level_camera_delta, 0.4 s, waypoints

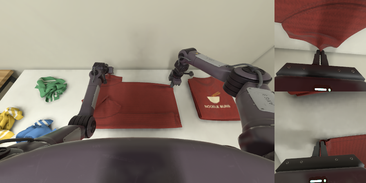R 269 655 460, 0 100 0, 0 0 -100, 4. L -233 638 586, 0 81 59, -100 0 0, 4. Base. Head 0 58. Camera 1482, 0 85 53, 100 0 0

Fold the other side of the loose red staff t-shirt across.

R500493492500500500496 L500483482500500500502 B500500500 E499500
